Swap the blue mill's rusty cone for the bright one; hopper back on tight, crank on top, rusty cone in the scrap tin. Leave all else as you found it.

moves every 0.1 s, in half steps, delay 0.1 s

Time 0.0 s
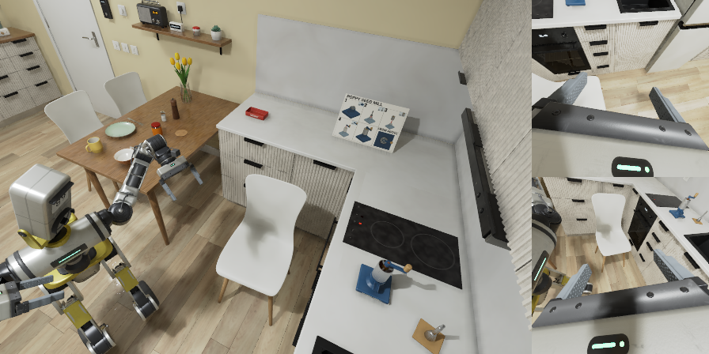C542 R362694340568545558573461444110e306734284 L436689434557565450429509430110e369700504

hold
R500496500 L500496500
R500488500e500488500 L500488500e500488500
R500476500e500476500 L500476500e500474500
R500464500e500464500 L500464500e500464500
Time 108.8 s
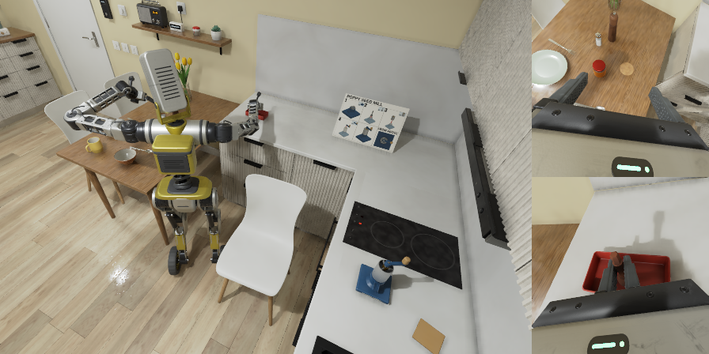C542 R497747719511556582599500487025e489717601 L323705642515569571598500480108e273686547

hold
R500496496
R499492490
R498484476
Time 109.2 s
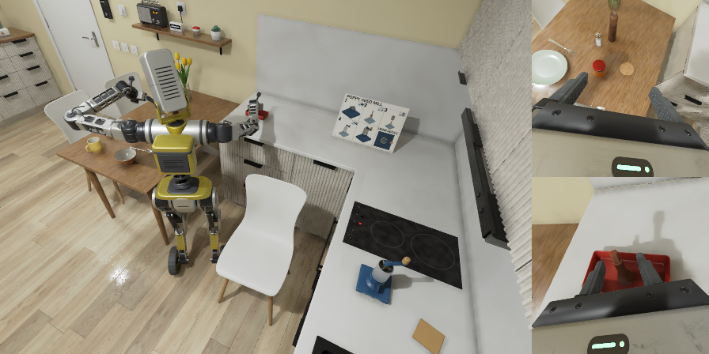C542 R497747718511556582599500487055e490717601 L323705642515569571598500480108e273686547

R495474462
R494466450500500500509
R493460440
R493456434500498500528
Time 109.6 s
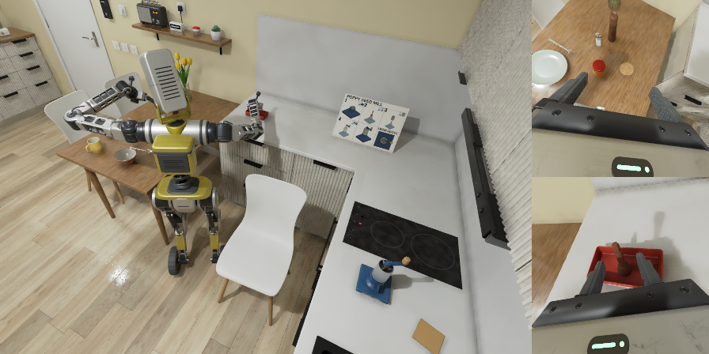C542 R496742710511556582599500487055e498720594 L323705642515569571598500480108e273686547

R491454435
R491456437498500500520
R493460440
R494466450500500500507
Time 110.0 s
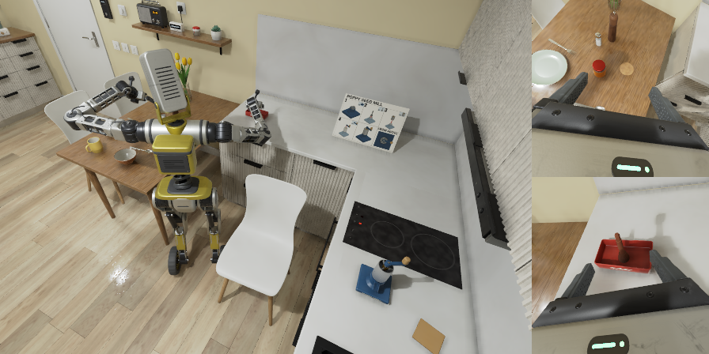C542 R495733696511556582599499488103e509720584 L323705642515569571598500480108e273686547

R495476464
R496486480
R499494492
hold
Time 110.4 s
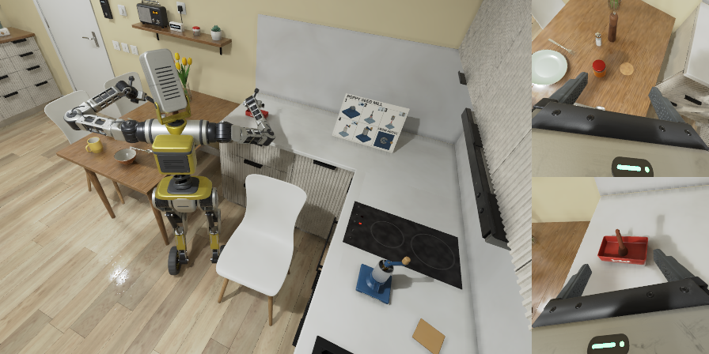C542 R494727688511555582599499488110e513718579 L323705642515569571598500480108e273686547

hold
hold
hold
hold
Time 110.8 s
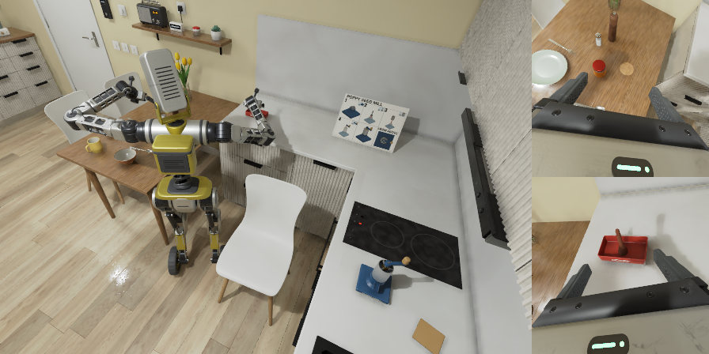C542 R494727688511556582599499488110e514718579 L323705642515569571598500480108e273686547

hold
hold
hold
hold
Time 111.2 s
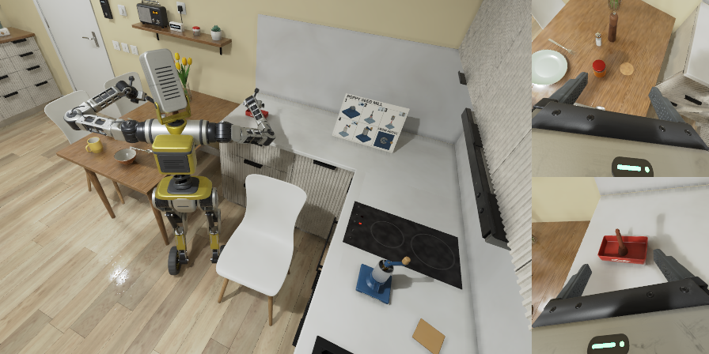C542 R494727688511556582599499488110e514718579 L323705642515569571598500480108e273686547

done
